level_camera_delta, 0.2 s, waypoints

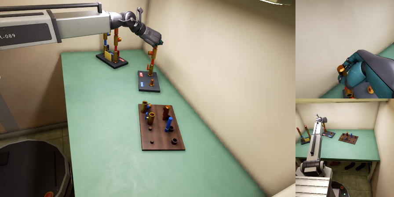R 104 350 938, 31 65 70, 91 3 -42, 18, tips 16 30 122, 24 63 123, 6 63 122, -8 29 64, -17 31 56. Base. Camera 605, 10 64 76, 99 -15 0

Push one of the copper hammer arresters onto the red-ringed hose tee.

R500498500500500501485t502524491i498488497m500490496r500500499l500500501 B500500500
